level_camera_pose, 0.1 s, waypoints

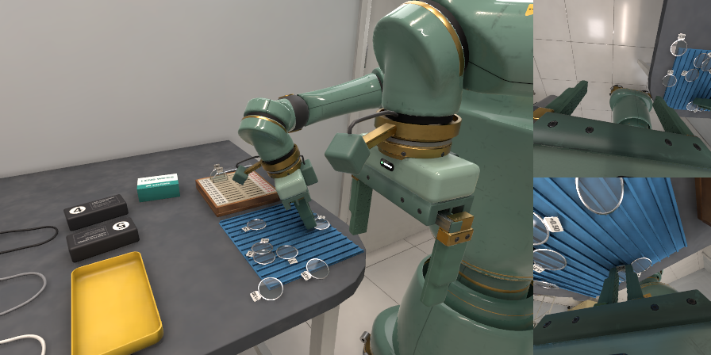R 79 336 536, 40 91 8, -5 -7 100, 13. L 133 222 284, 0 100 0, -33 0 94, 110. Camera 358, 0 42 91, 100 1 0
R520584384540591508495493600013 L533556321500600500467500594110

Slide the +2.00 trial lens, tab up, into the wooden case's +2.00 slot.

R519583384539592507496494600011
